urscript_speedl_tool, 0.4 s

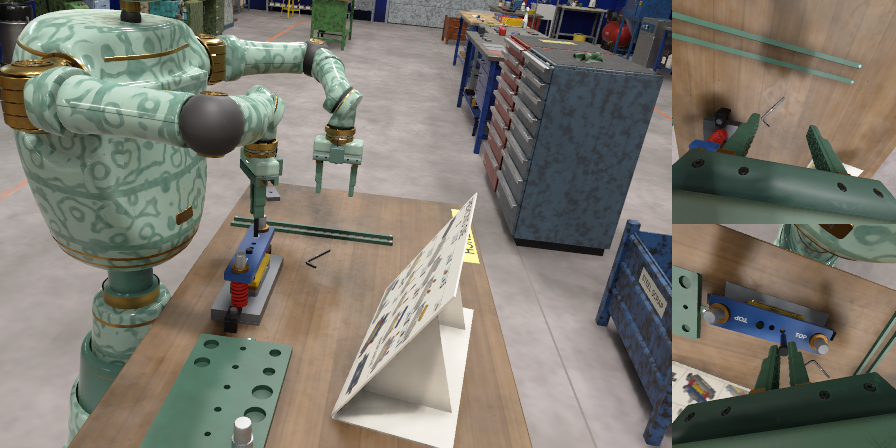R -120 486 1103, -1 100 0, -41 0 91, 12. L 41 499 1290, 0 100 -1, 100 0 -10, 66. Base. Camera 663, 4 42 91, 100 -9 0

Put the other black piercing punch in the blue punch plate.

speedl(in_tool([0.009, -0.005, 0.019, -0.03, -0.02, 0.00]), a=5) # right
rq_move(254) # right
speedl(in_tool([0.000, 0.000, 0.000, 0.00, 0.00, 0.00]), a=5) # left
rq_move(103) # left
set_base([0.000, 0.000, 0.000])
